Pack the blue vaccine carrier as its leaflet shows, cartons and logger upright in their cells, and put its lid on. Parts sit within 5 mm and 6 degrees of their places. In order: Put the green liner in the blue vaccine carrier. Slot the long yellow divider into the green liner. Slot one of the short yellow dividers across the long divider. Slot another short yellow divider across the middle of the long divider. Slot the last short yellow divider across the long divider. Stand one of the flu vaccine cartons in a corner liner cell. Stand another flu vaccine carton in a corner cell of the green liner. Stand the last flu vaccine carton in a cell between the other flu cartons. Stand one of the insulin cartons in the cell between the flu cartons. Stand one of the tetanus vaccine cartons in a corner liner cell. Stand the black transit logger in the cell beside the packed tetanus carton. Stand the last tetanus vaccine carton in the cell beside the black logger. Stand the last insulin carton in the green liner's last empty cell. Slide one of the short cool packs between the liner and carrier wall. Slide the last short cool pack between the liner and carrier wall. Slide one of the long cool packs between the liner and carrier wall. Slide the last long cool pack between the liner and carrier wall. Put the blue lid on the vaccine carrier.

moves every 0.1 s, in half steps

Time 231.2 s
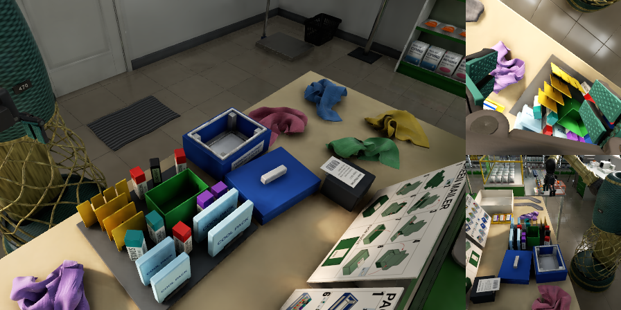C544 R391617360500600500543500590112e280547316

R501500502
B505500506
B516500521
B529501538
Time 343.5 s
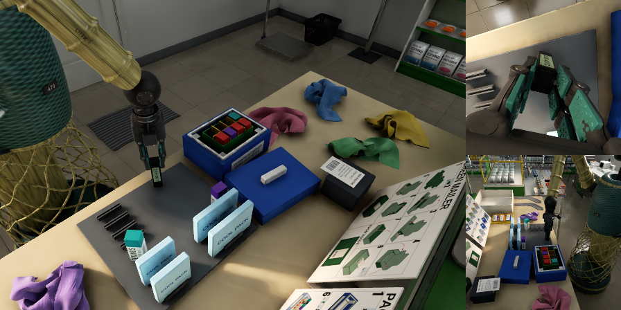C544 R449659406500600501597500526028e376507384

R501424504e451476490
R510408509e444474490
R519404516e452478498
R533410530499494503500e473486507
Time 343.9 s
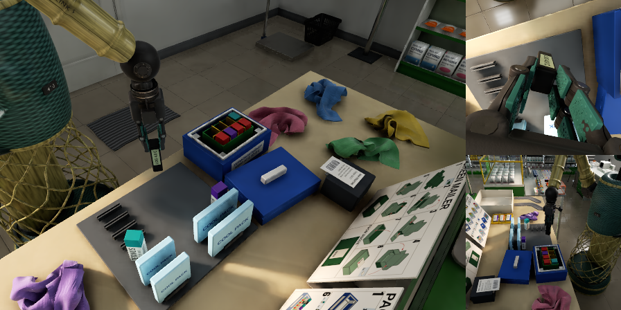C544 R450643407500600501597500526028e365502382

R549422547499486503500e499496509
R562442559500478500500e525506514
R572464566500474500500e545516516
R576482571500472500500
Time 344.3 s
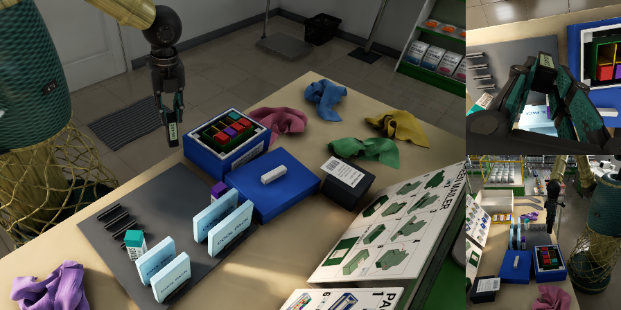C544 R463627419499600500592501539028e369502386

R578492572502472499500
R579498574501474497500
R579500574501476497500e569536533
R577500575499476498500e568540531
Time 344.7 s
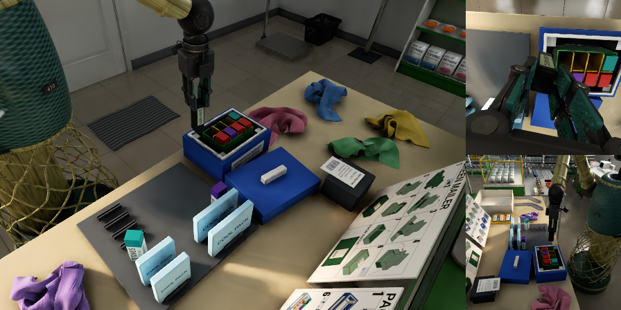C544 R480626434499600500582501557028e384509393

R578502572500476500500
R573504570502476499500
R566506564501476497500
R550510549501482497500
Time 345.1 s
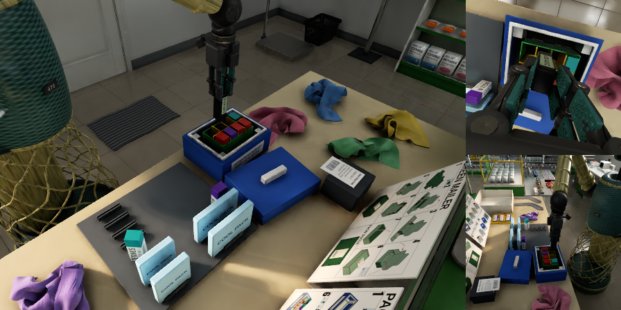C544 R496626449499600500571501571028e398519401

R529514529
R513514512
hold
hold
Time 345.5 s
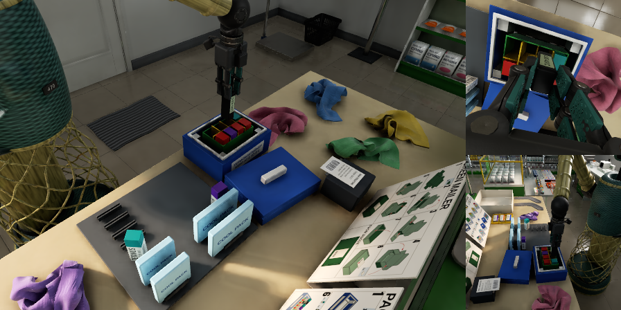C544 R500629453500600500568500573028e402522404

hold
R500502500
R502506499
R502508499
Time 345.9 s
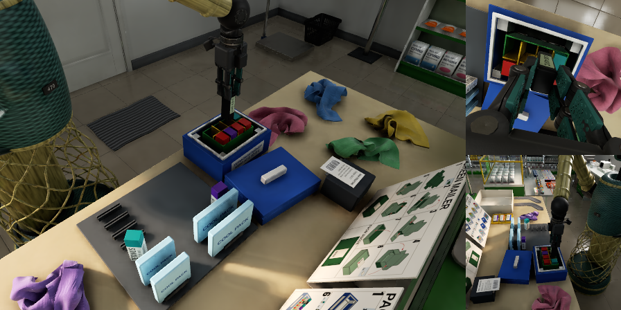C544 R500630453500600500568500573028e403522404

R500508500
R498510501501500497500e503504492
R500510500
R500510500
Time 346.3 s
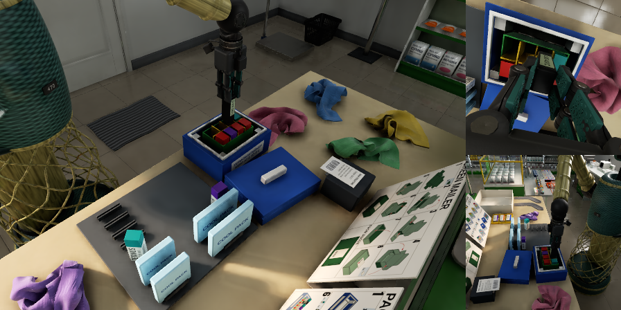C544 R500632453501600501568499573028e403523403

R500510500
R500512500
R500512500
R498510501
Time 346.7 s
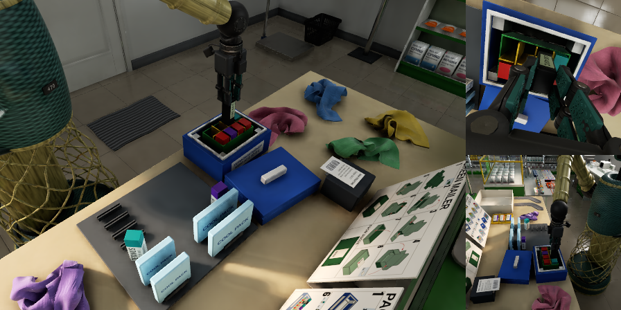C544 R501635453501600501568499573028e404524403

R498510501
R498510501
R500512500
R500508500
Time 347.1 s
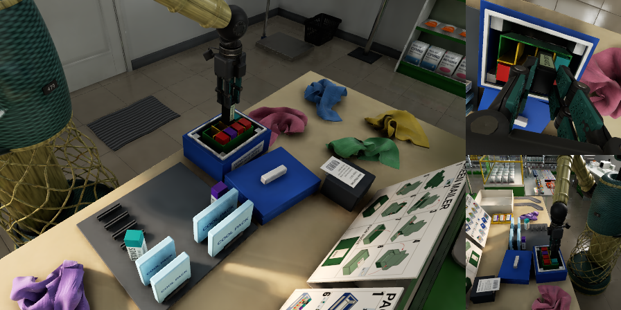C544 R500637453501600501568499573028e405525403

hold
hold
hold
R501502502
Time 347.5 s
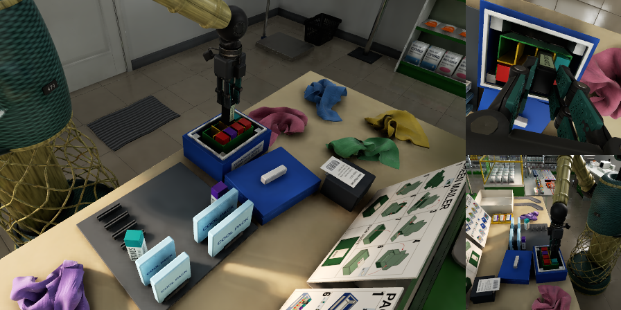C544 R500637453501600501568499573028e405525403

R501516502
R499532503
R498546501
R498554501e519522499
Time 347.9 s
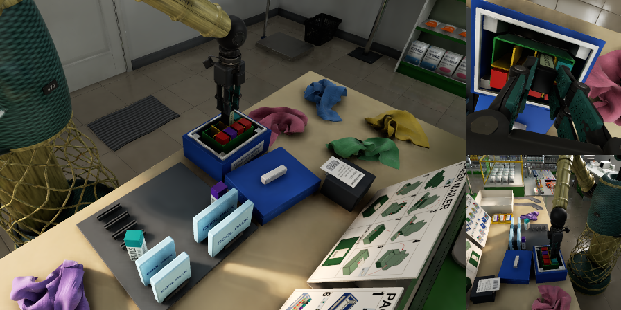C544 R500645453501600501568499573028e407527404

R500550500
R499540498
R498526501
R496516501
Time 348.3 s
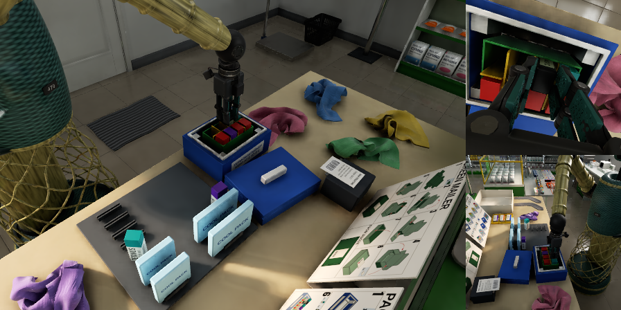C544 R500653453501600501568499573028e410531404

R498508501
R500502500
hold
hold
R501498502500498500510
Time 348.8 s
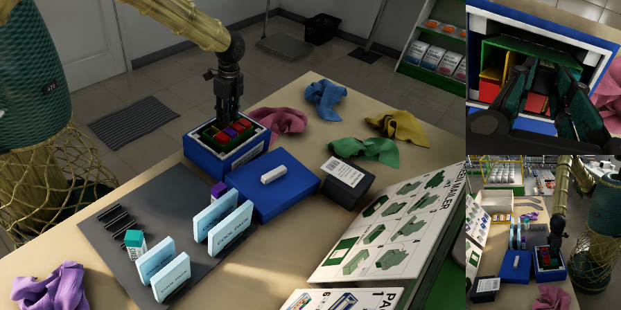C544 R500654453501600501568499573028e411531405

R501500502500498500506
R500500500500500500500
hold
R498496501
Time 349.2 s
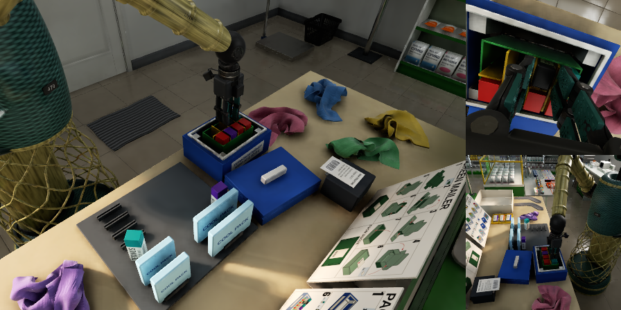C544 R500654453501600501568499573034e411531405

R496478495
R492460486
R477464453500492500500e471476454
R461480419500482500506e463478424
